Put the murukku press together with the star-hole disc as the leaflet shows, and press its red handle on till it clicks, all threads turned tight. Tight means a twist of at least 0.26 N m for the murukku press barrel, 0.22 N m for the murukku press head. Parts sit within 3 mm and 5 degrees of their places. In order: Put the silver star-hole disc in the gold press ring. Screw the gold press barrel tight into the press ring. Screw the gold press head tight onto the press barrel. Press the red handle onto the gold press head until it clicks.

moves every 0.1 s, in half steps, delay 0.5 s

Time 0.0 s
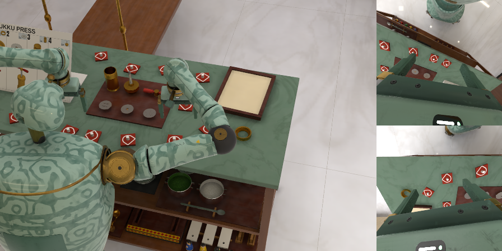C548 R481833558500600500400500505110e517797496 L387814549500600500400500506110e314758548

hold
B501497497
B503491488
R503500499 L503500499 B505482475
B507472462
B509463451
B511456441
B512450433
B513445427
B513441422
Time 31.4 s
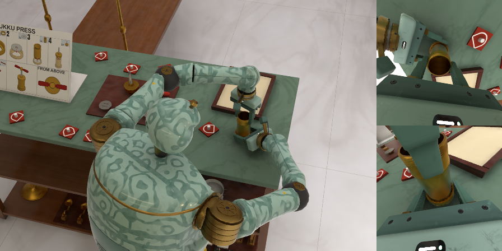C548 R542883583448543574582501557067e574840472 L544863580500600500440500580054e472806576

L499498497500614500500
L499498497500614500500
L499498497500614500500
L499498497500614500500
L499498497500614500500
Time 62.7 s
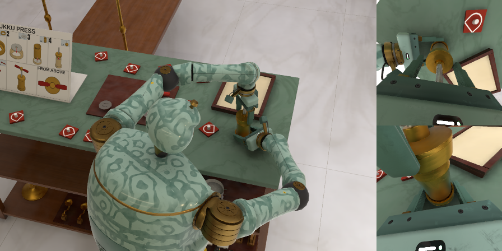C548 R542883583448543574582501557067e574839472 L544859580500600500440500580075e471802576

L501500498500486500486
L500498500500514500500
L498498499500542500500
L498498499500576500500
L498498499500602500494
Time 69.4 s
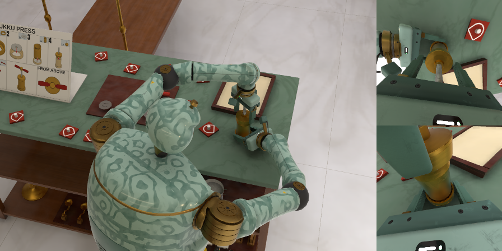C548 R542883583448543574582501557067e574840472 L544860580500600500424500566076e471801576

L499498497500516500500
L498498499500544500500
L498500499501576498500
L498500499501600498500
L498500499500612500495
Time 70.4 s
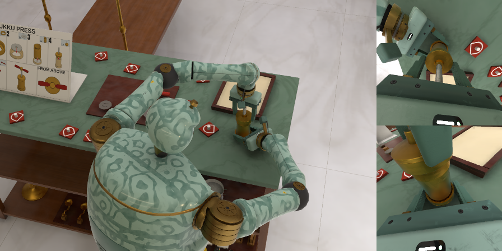C548 R542883583448543574582501557067e574840472 L544860580500600500417500556065e471801576

L499498497498614499500
L499498497498614499500
L500498496500614500500
L500498496500614500500
L500498496500614500500e502516496
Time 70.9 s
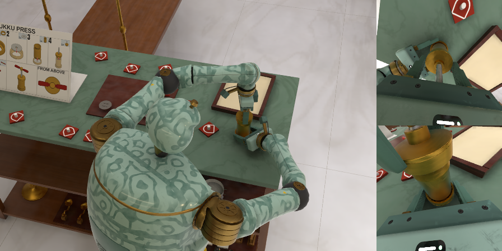C548 R542883583448543574582501557067e574840472 L544860580500600500517500598065e471810576

L498498495500614500500
L498498495500616500500
L497498497500616500500
L499500497500614500500
L499500497500614500500
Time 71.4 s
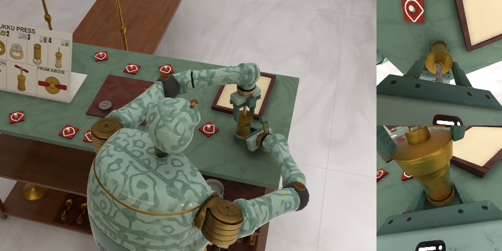C548 R542883583448543574582500557067e574840472 L544860580500600500594500535065e472815576

L497498497499614502500
L497498497500614500500
L497498497500614500500
L499498497500614500500
L498498499499614502500
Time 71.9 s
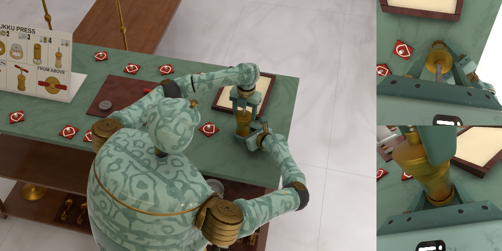C548 R542883583448543574582500557067e574839472 L544860580501600500577500437065e473821574

L498498499502610501500
L496498498502590501500
L498498499500564500510
L498498499500536500500
L499500497500518500500
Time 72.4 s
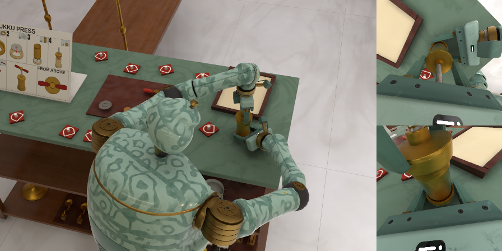C548 R542883583448543574582500557067e574839472 L544860580501600500485500401065e475826571

hold
hold
hold
L498498499500480500500
L498498499500456500500
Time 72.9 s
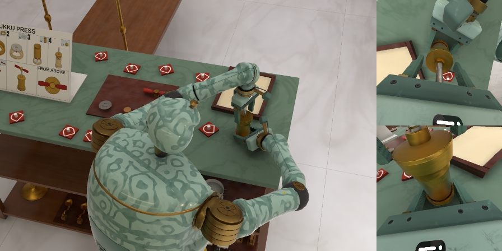C548 R542883583448543574582501557067e574840472 L544860580501600500430500428075e475829570

L498498499500426500500
L501498498500402500500
L500498500500392500500
L499498497500390500500
L499498497498388499500
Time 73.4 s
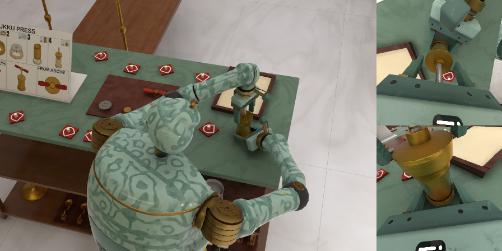C548 R542883583448543574582501557067e574840472 L544860580501600500436500423075e475828570

L498498499498388499500
L498498499500390500500
L498498499500390500500
L500498500500390500500
L500498500498390499500
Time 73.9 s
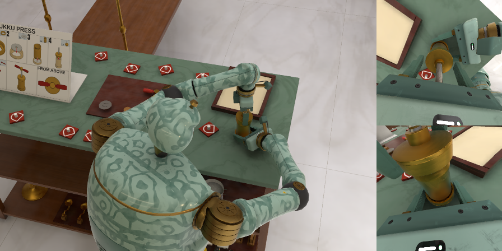C548 R542883583448543574582501557067e574840472 L544860580500600500521500402075e473823573

L499498497500390500500
L499498497500388500500
L499498497500390500500
L498500499498394499500
L498498499498414499500
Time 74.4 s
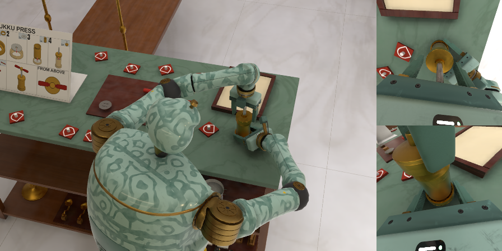C548 R542883583448543574582501557067e574840472 L544860580500600500590500457075e472818575

L498498499500438500500
L500498500500466500500
L501498498500488500486
L499500497500514500500
L498500499500542500500
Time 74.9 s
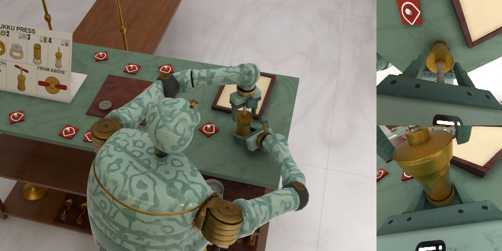C548 R542883583448543574582501557067e574840472 L544860580500600500585500553075e471813576

L499500497500574500500
L499500497500600500500
L499500497500612500495
L498500499500616500500
L499500497500616500500
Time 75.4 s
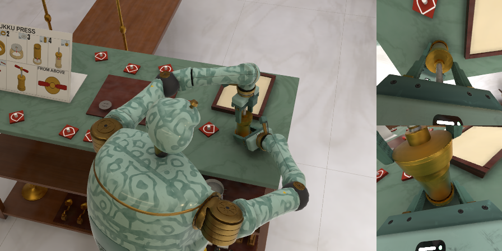C548 R542883583448543574582501557067e574840472 L544860580501600500568499573065e471811576

L499500497500614500500
L499500497500614500500
L498500499500614500500
L498500499500614500500
L498500499501614498500
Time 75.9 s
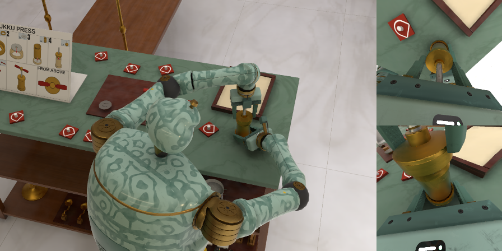C548 R542883583448543574582501557067e574840472 L544860580500600500599500486065e472817575

L499500497501614498500
L498500499500610500500
L498500499502590501500
L499500497500564500500
L499498497500538500500
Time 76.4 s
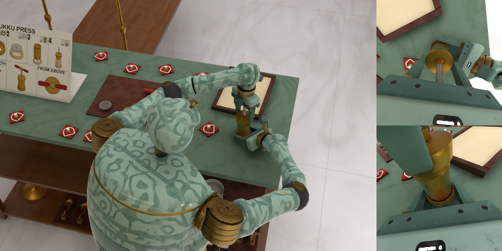C548 R542883583448543574582501557067e574840472 L544860580500600500539500408065e473823573

L499498497497520501500
hold
L500498496500504500500
L500498496500504500500
hold
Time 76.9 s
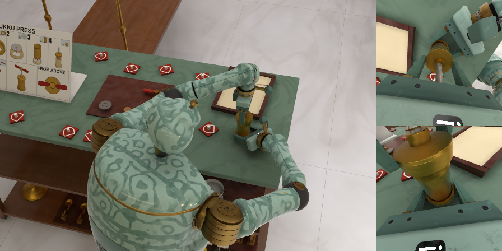C548 R542883583449543574583501557067e574839472 L544860580500600501464501407065e474826571

L499500497498504499510
L499500497500506500500
L500498500500506500500
L500496500
L498492499
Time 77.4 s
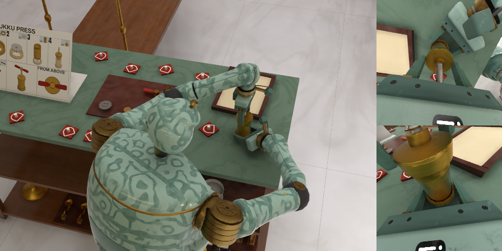C548 R542883583449543575583501556067e574839472 L544860580500600500460500408065e475826571

L498482499500490500500
L498470499500474500500
L492452503500452500500
L481442509500434500500
L450460531500422500500
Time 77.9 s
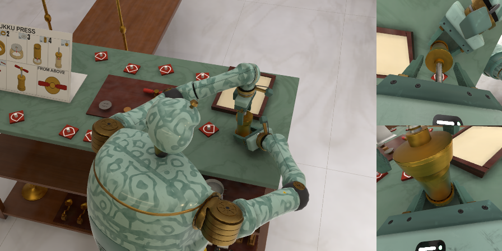C548 R542883583448543574582501557067e574839472 L544860580500600500457500410075e475826571

L420488553500416500500
L402506565498412499500
L400512565498412499500e405502547
L402516563497414501500
L403518562499414502500
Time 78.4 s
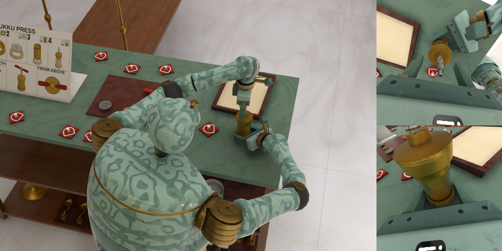C548 R542883583448543574582501557067e574839473 L542851581500600500487500401075e473818574

L402520563499414502500
L402520563500414500473
L404520564500414500500
L405522562499414502500
L405524562499414502500
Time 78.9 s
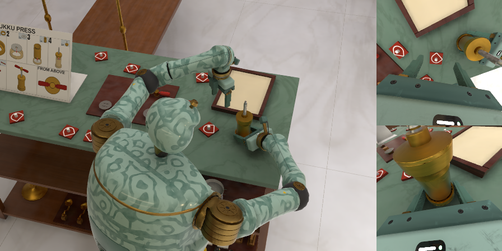C548 R542883583448543574582501557067e574840472 L517852599501600500567499426075e444816588

L405524562500414500500
L405526562500414500500
L408530561500414500500
L408532559500414500500
L411534558500416500500
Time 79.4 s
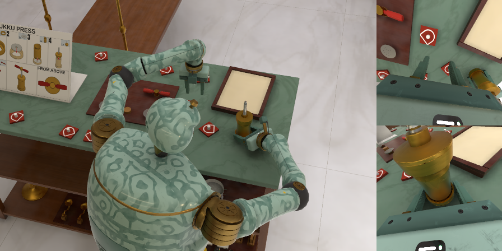C548 R542883583448543574582501557067e574840472 L492858616500600500600500496048e422816591

L420538553499420502500
L435538542499426502500
L458534528502442501500
L477526514502462501500
L490514504502482501500
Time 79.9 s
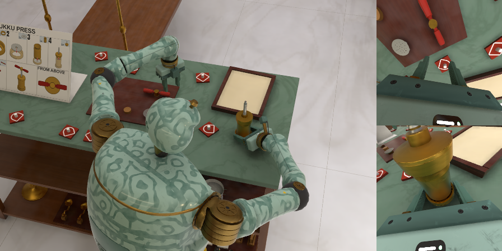C548 R542883583448543574582501557067e574840472 L468866632501600500573500569048e408817589

hold
hold
hold
L498506495
L497514492
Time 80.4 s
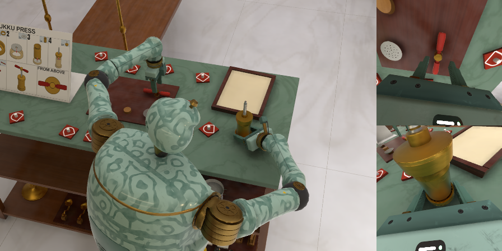C548 R542883583448543574582501557067e574839472 L455875641500600499528501596048e405818588

L498522495
L500522496
L499520497
L498516499
hold
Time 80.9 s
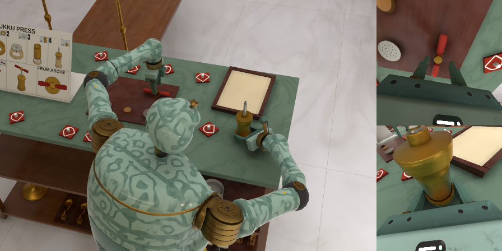C548 R542883583448543574582501557067e574839472 L455877640500600500528500596048e404819588

L501502498
hold
L499498497500500500460
L498498499500500500460
L498498499500500500460
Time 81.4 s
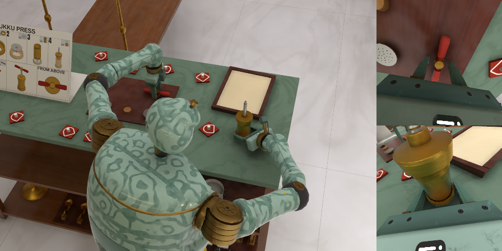C548 R542883583448543574582501557067e574839472 L455882640500600500528500596048e404821587

L500498500500500500479
hold
hold
hold
hold
L499484497
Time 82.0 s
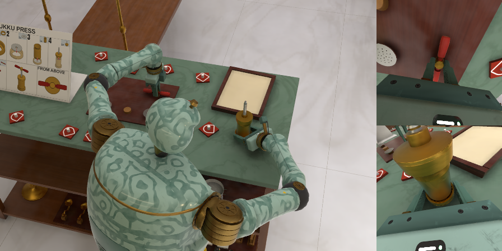C548 R542883583448543574582501557067e574839472 L455882640500600500528500596021e404821587

L499468497
L503442497
L512420492
L530406480
L549402466
L569408455
L580420449
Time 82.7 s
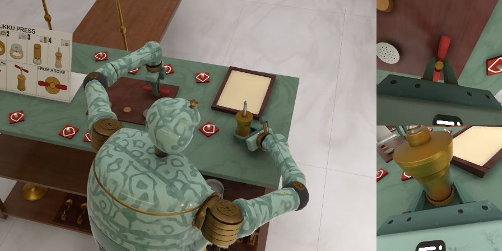C548 R542883583448543574582501557067e574839472 L455876640500600500528500596021e404819588

L590432444e553460509
L594440439
L597446438
L597454438
L600460437
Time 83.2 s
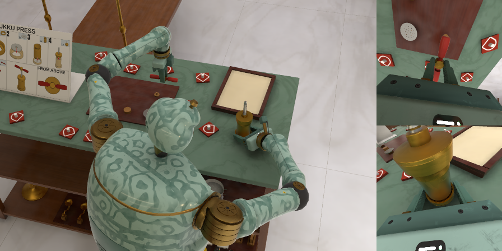C548 R542883583448543574582501557067e574839472 L469852631500600500528500596021e410810590

L600464435
L601468434
L603472434
L603474434
L603478434
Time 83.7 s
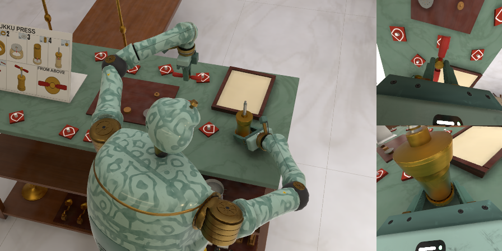C548 R542883583448543574582501557067e574839472 L495839615499600500528500596021e428800590

L603482434
L602488436
L594496441
L579502450
L554508464
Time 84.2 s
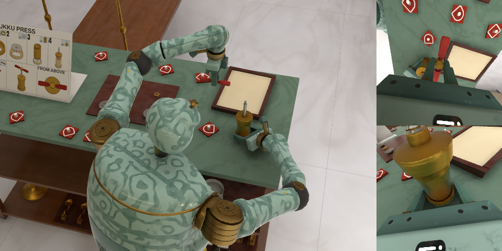C548 R542883583448543574582501557067e574839472 L522833598499600500528500596021e452793584

L533512479
L514508493
L503502497
hold
hold
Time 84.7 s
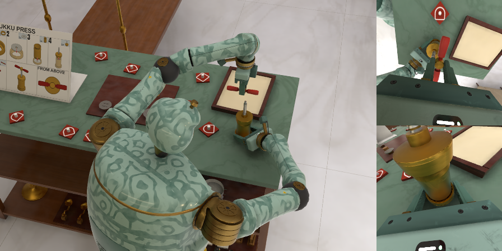C548 R542883583448543574582501557067e574839473 L544832584499600500528500596021e474792571

hold
hold
L492502492
L488508486
L491512485
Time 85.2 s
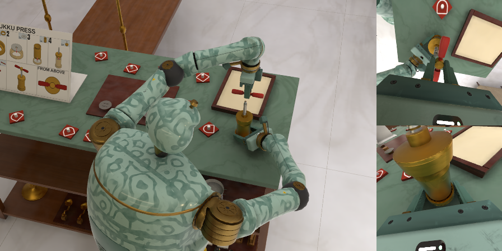C548 R542883583448543574582501557067e574839472 L546833583500600500528500596021e476793570

L494512489
L496512494
L497510497
L498508499
L498508499
L498508499
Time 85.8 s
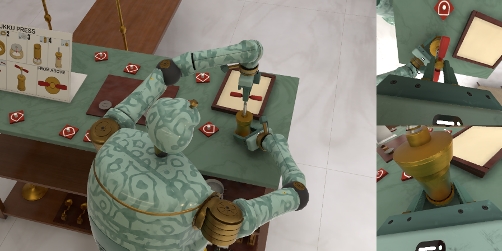C548 R542883583448543574582501557067e574840472 L545835581500600500528500596021e474794572

L498506499
hold
hold
hold
L501504498
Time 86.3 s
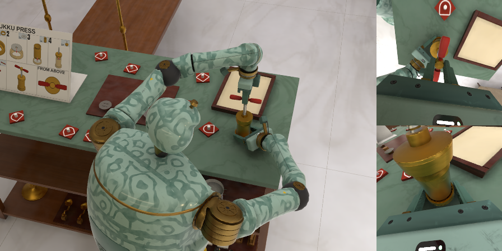C548 R542883583448543574582501557067e574840472 L544839580500600500528500596021e473796573

L501508498
L498508499
L498504499501500498510
L498502499
hold
hold
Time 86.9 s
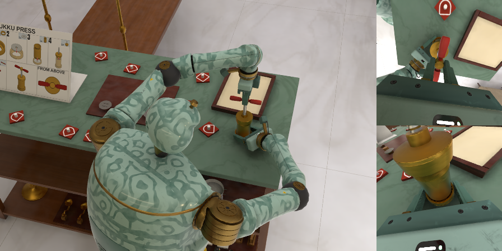C548 R542883583448543574582501557067e574840472 L544840580500600500528500596021e473797574

hold
L499490497
L501480498
L501474498
L498474499
L498482499
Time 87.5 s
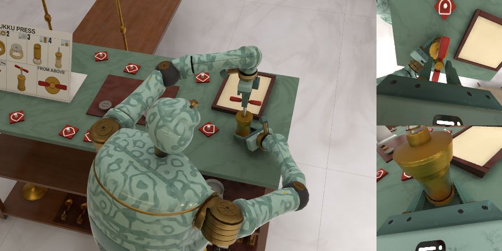C548 R542883583448543574582501557067e574840472 L544841580500600500528500596031e472797574

L498490499500500500469
hold
L499500497
hold
L500504500
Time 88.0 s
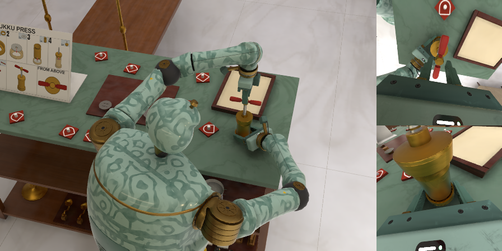C548 R542883583448543574582501557067e574839472 L544836580500600500528500596031e473795573

L500506500
L498510499
L498514499
L498520499
L498524499
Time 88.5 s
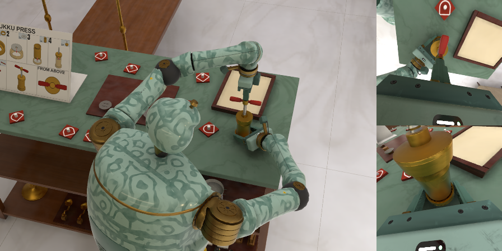C548 R542883583448543574582501557067e574840472 L545836580500600500528500596000e473794573

L498526499
hold
hold
L498518499
L498510499
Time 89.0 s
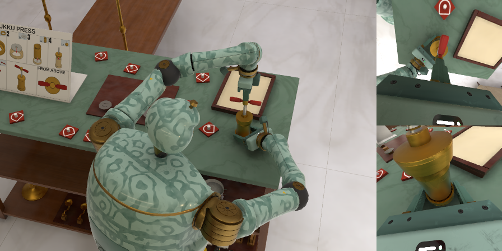C548 R542883583448543574582501557067e574840473 L545837580501600500528499596000e473795573

L500502500
L498494499500500500533
L498492499500500500500
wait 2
L499502497
L499512497
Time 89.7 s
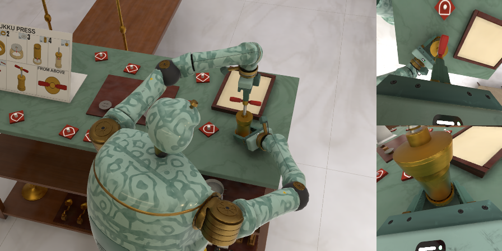C548 R542883583448543574582501557067e574840472 L545837580500600500528500596000e473795573

L498522499
L500520500
L498514499
L498508499
L498502499
